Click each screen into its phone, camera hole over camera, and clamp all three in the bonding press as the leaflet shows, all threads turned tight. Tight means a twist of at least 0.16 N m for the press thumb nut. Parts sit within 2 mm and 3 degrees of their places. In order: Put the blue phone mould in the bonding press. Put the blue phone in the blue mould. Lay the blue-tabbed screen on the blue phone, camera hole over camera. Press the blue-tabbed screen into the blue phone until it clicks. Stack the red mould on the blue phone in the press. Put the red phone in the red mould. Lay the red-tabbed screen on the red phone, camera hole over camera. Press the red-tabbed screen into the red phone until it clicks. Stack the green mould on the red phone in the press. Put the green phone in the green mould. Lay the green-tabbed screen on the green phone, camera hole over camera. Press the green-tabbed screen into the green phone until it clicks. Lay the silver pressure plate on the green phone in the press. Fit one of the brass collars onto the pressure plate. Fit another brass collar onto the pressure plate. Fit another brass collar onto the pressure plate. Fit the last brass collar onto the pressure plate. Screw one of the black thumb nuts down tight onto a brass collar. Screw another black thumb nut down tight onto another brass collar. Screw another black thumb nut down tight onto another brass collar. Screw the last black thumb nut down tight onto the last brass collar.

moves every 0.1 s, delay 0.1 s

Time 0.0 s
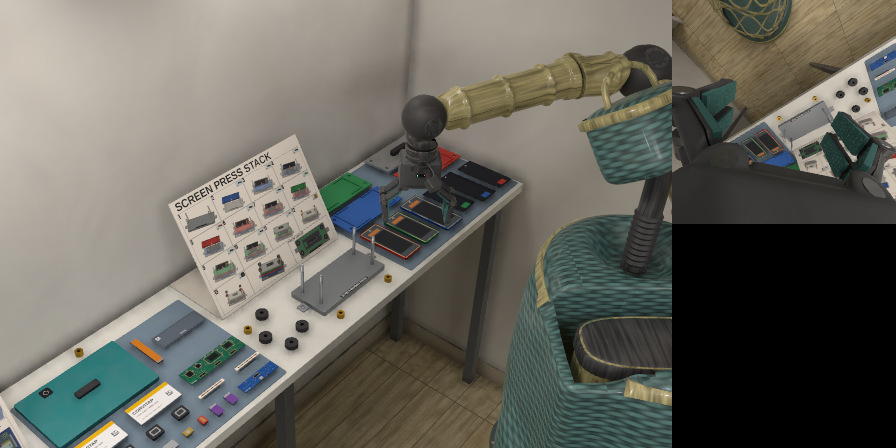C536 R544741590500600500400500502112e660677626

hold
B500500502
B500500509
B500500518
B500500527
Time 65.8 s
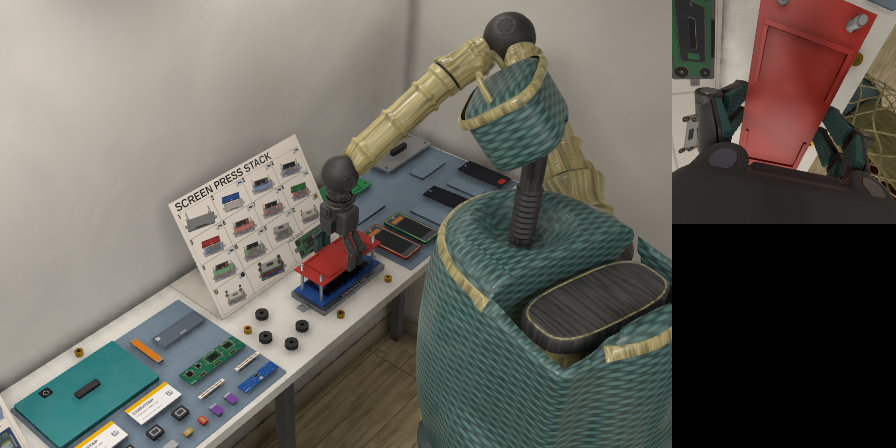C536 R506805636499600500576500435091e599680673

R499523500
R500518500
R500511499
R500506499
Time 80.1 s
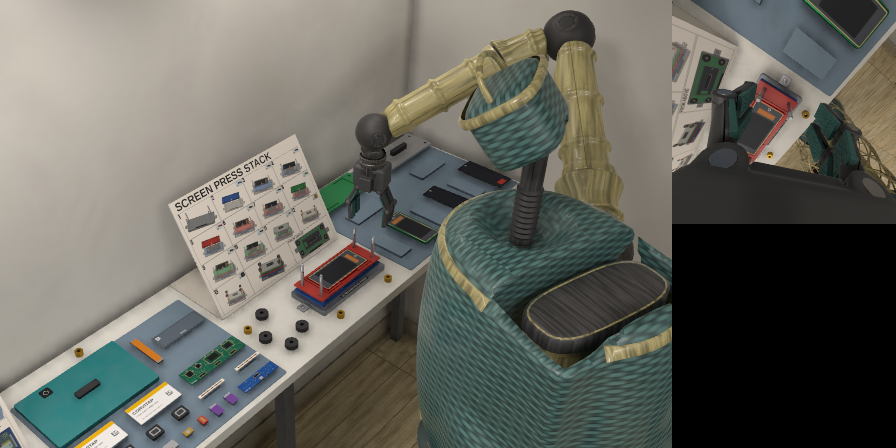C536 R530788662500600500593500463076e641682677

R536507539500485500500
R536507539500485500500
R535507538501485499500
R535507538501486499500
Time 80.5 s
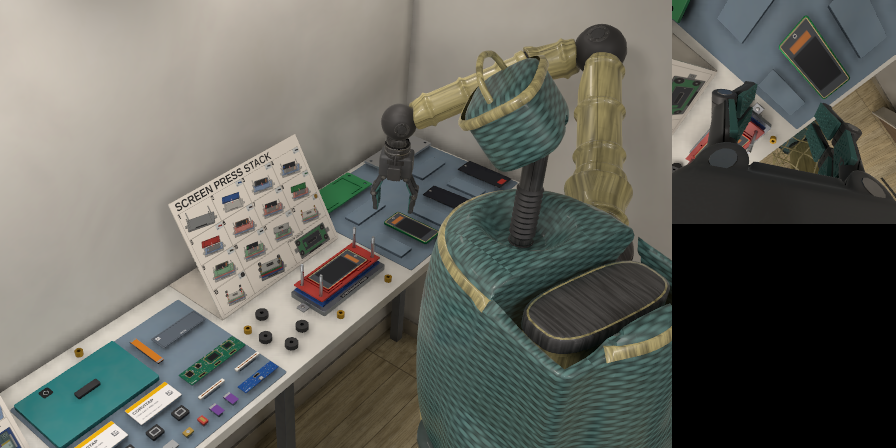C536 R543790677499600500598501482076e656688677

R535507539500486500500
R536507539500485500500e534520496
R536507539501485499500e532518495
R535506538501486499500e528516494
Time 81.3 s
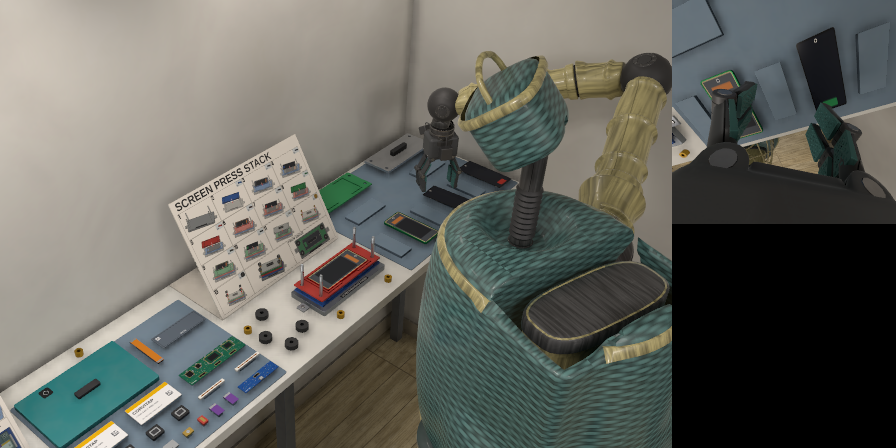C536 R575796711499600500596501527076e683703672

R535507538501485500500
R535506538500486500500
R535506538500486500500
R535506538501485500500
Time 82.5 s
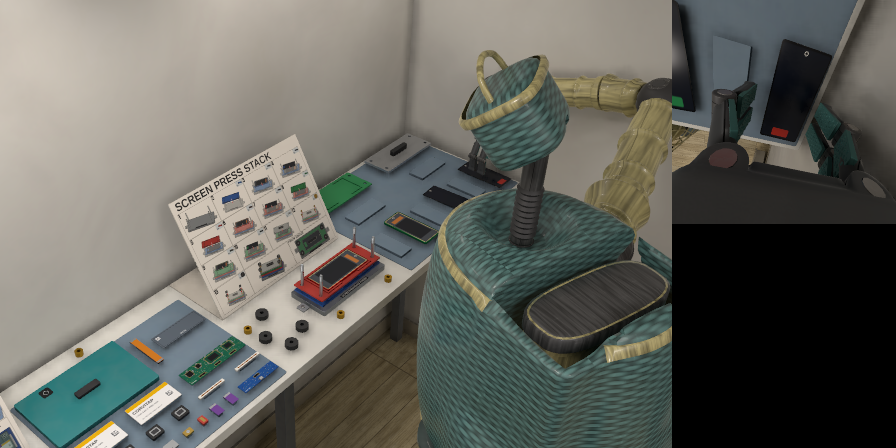C536 R615810754500600499567501574076e694717670

R499502499
hold
hold
hold
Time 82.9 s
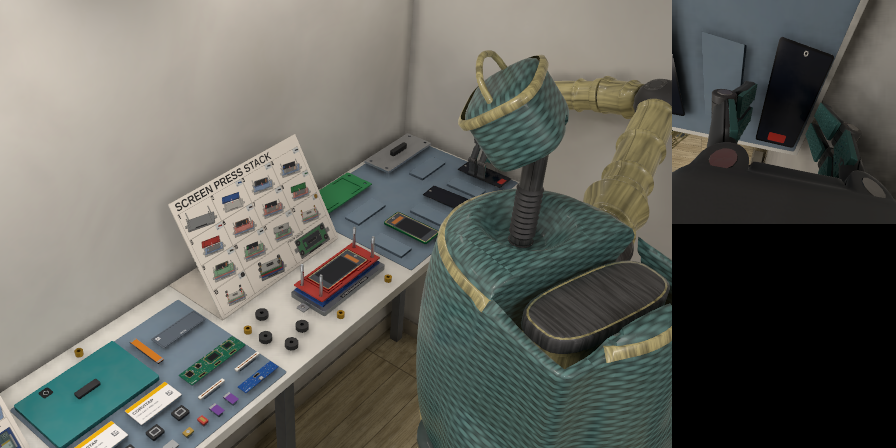C536 R615813755500600500567500575076e693718671

hold
hold
hold
R500504501
R500508503
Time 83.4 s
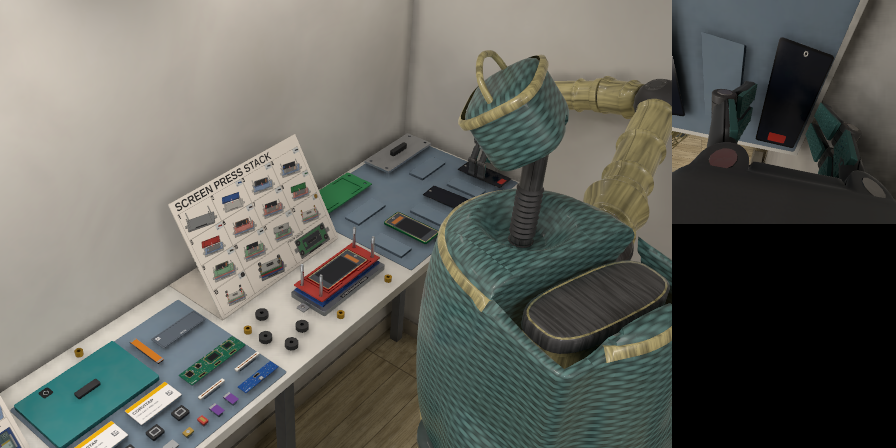C536 R615813755500600500567500575076e693718671

R500509503
R500508502500501501500
R500507500
R499505500
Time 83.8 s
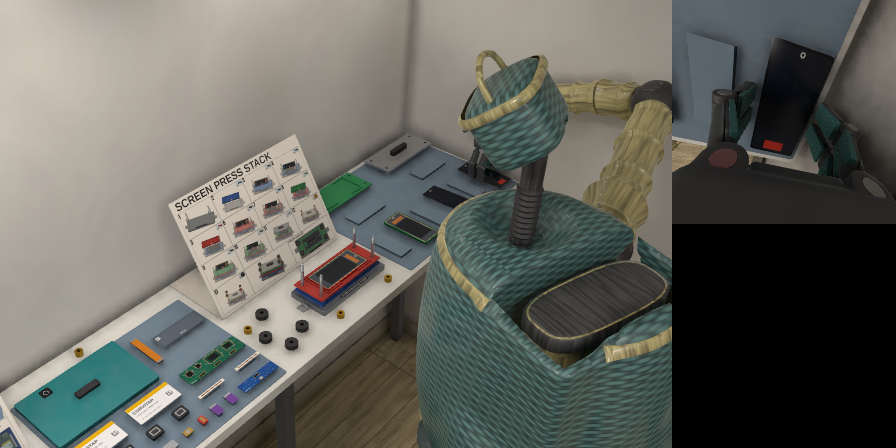C536 R615817756499600500567501574076e692719672

hold
hold
R500499499501500500478
hold
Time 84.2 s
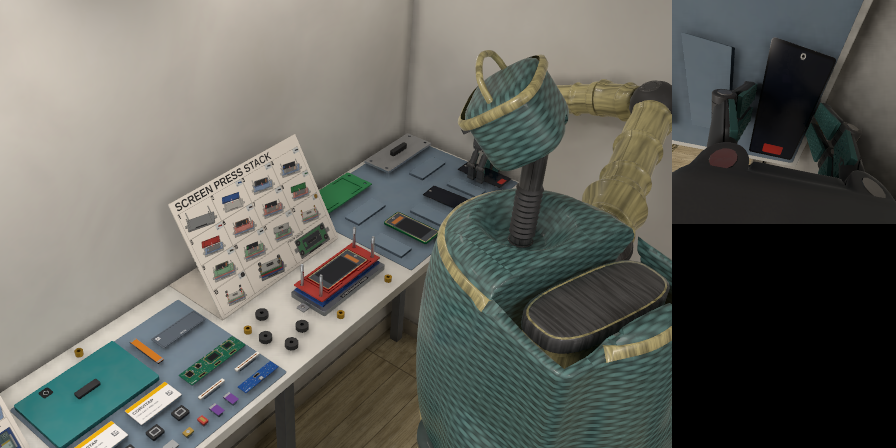C536 R615818756499600500567500574076e692719672

hold
hold
hold
hold
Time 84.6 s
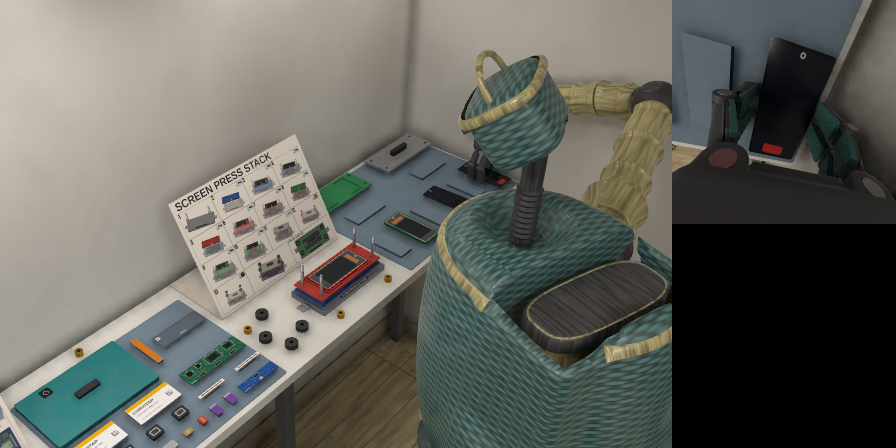C536 R615818756499600501567500574074e692719672

hold
hold
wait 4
R499493499
R497486497
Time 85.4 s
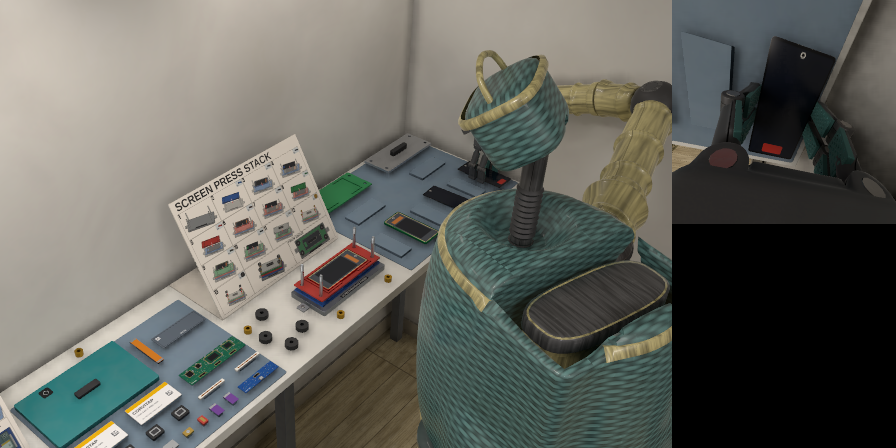C536 R615818756499600501567500574065e692719671

R492480491500503500500
R486478484500506499500
R477482475499509499500
R470488467499512500500
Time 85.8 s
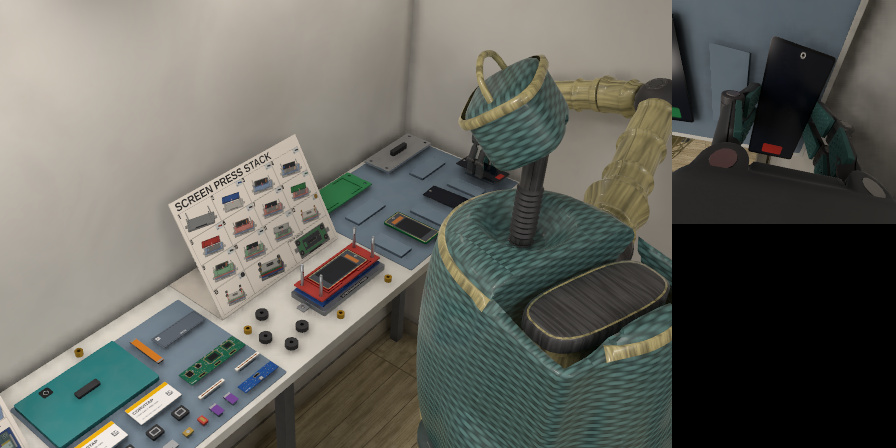C536 R612811752499600501571500571065e693716670

R466491462500514500500
R464490461500514500500
R463490460499514500500
R463491460499514500500
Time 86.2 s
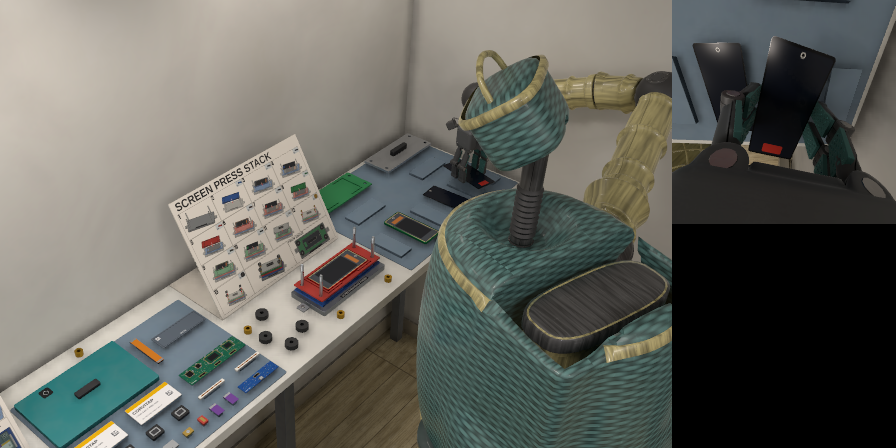C536 R598806737500600501583499556065e692712670

R464491460500515500500
R464491460500515501500e486492505
R464490460499514501500
R463491461499514500500
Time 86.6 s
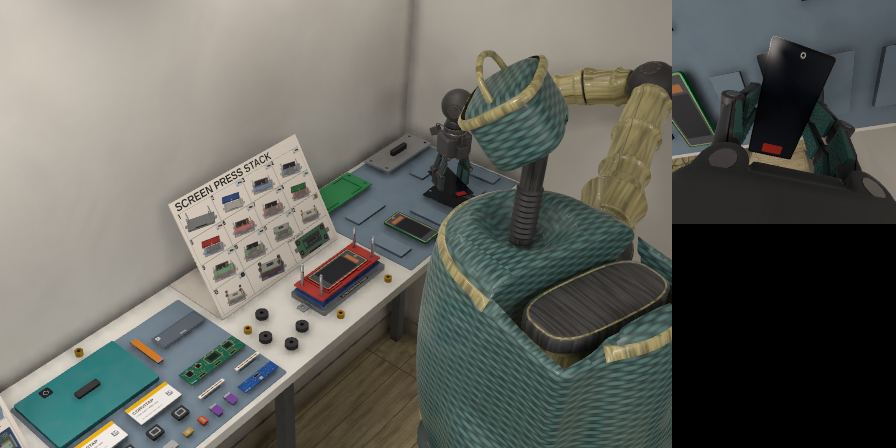C536 R582803720500600501593499536065e686707672

R463491461499515500500
R463491460500515500500
R464490460500514500500
R464491460500514500500
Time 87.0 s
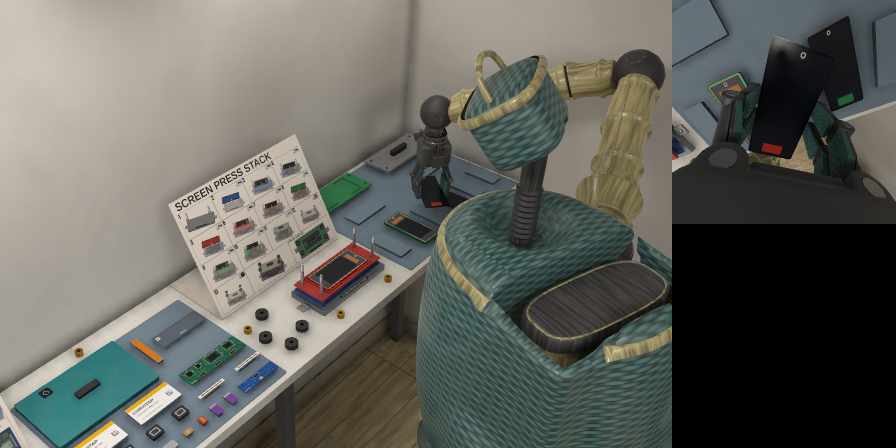C536 R567799703500600501599500514065e676700674

R464491460499514501500e471486505
R464490461499514501500e469487505
R464490461500515500500e466484504
R464491460500515500500
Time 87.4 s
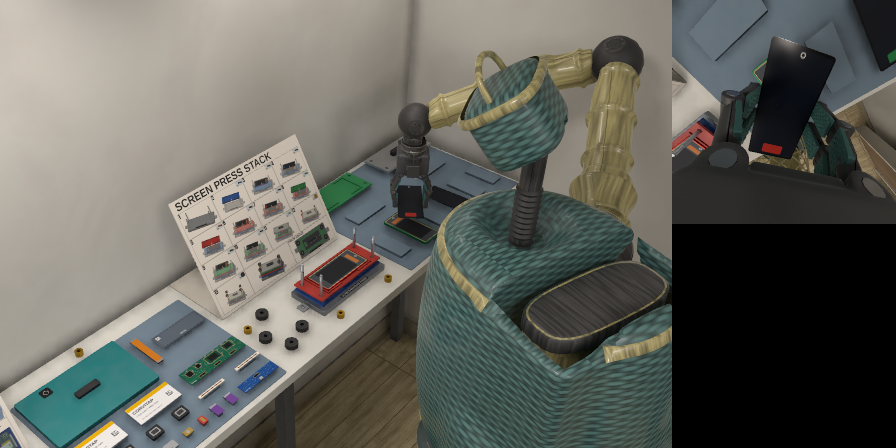C536 R551795685500600501600500493065e663693677

R463491460500514501500
R464490461500514501500
R464491460499514500500
R464491460499514500500e457485497
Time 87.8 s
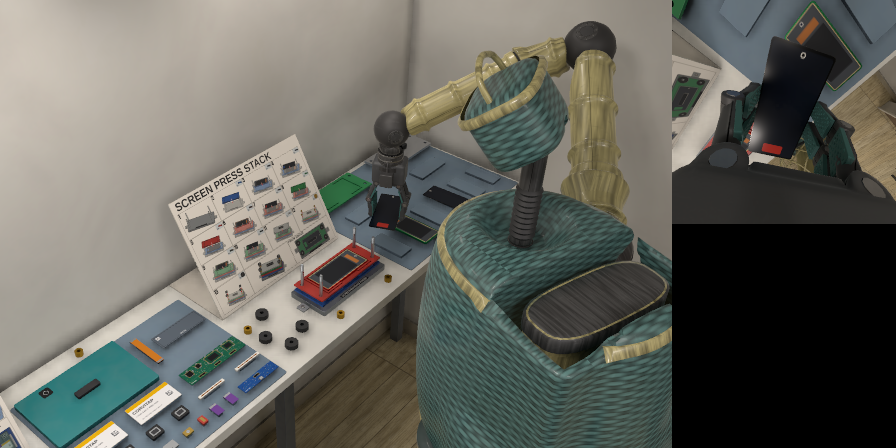C536 R536791668500600501596500471065e645684677

R464491461500515500500e457486496
R464491461500515501500e456485493
R464493461500514501500
R466497462499513501500
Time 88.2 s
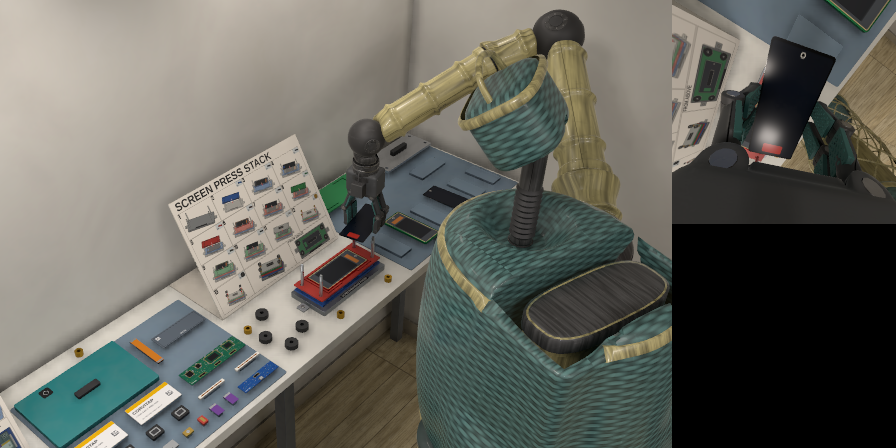C536 R518787649500600501585500448065e620675674

R472507469499511500500
R479518477500508500500
R487527486500505501500
R493532493500503501500
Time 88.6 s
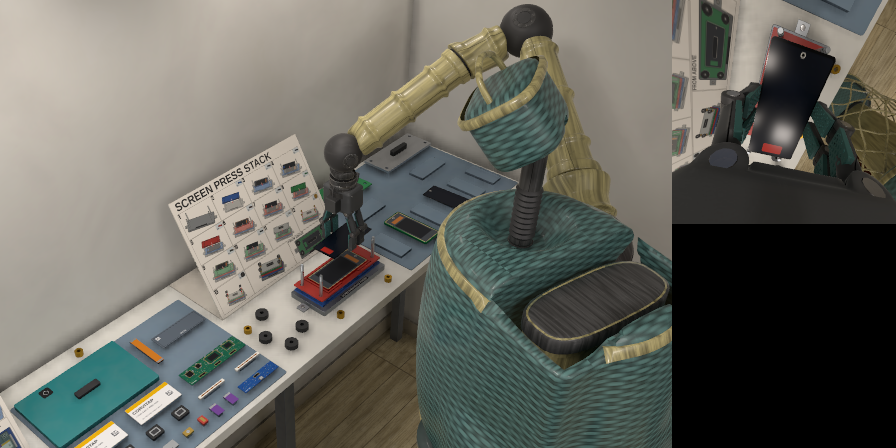C536 R507792636501600501577500436065e604675671

R498532498
R500528499e490516506
R501519500e494513505
R501510500e497506503
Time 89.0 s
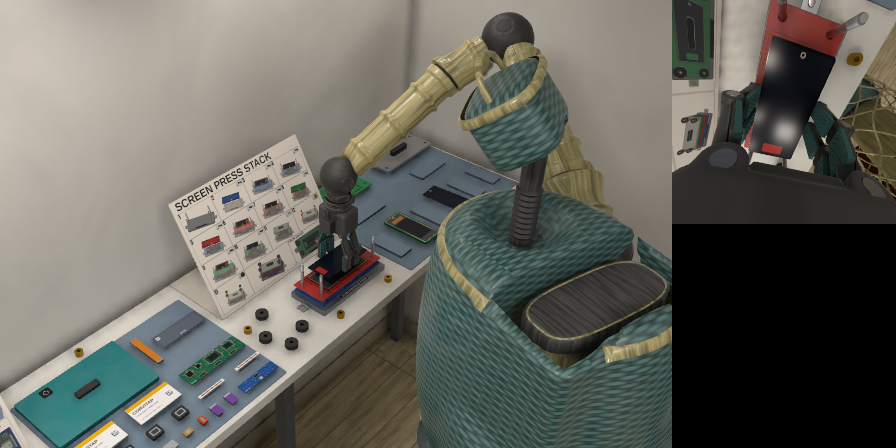C536 R506804635500600500575500434065e599680673

R500503500e498501500
hold
hold
R500500500
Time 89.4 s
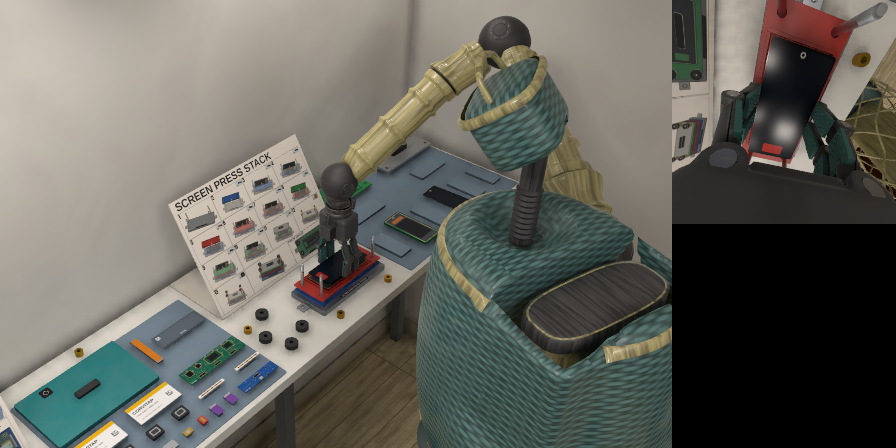C536 R506807636500600500576500434065e598681673

hold
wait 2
R500502500
R500505500
R500505500
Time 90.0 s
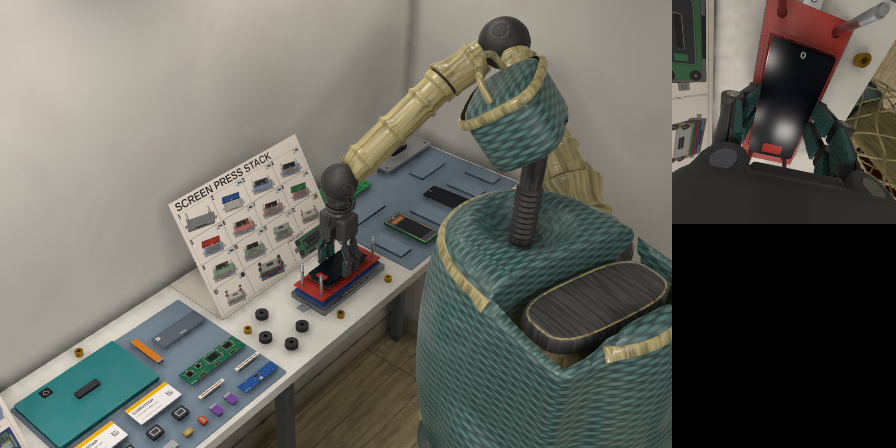C536 R506808636500600500576500435065e598681673

R500504500
hold
hold
hold
R500500500500500500510
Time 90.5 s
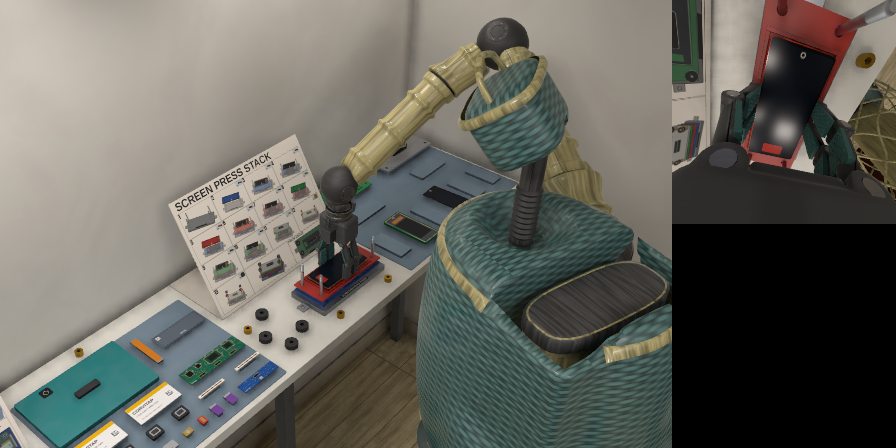C536 R506809636500600500576500435065e597682674

R500500500500500500506
hold
hold
hold
